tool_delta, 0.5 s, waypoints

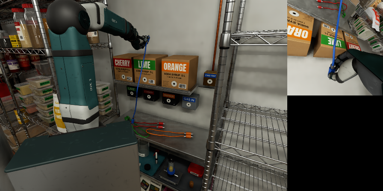R 14 40 985, 64 -18 74, -40 75 53, 15, tips 15 32 124, 24 63 125, 7 59 126. Base. Camera 1513, -2 37 93, 100 4 0

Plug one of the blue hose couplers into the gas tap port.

R632420452476534465486t503521493i498486495m500492496 B500500500
